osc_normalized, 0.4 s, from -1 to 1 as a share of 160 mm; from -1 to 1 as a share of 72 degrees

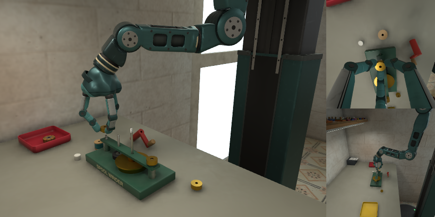R 435 -109 94, 0 0 -100, -91 42 0, 20, tips 0 -19 152, 16 9 151, -15 9 151. Base. Camera 628 484 340, -51 -80 -31, -84 54 0

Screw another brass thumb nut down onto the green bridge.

[-0.002, 0.000, -0.024, 0.000, 0.000, 0.000, 0.93, 0.000, 0.000, 0.000, 0.000, 0.000, 0.000, 0.000, 0.000, 0.000, 0.000, 0.000, 0.000]
